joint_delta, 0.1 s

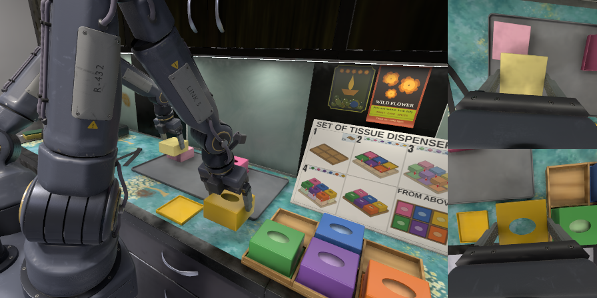R joints -46 14 -64 132 5 13 -24, 391 -283 109, 41 1 -91, 2 -100 0, 100. L joints -23 48 -23 79 -7 41 12, 621 148 101, 30 1 -96, 1 -100 0, 86. Torso joints 526. Base. Camera -81 -565 462, 78 51 -36, 55 -83 3

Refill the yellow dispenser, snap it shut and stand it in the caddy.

R500500500500500500500486 L427466476606486454558499 B500500500
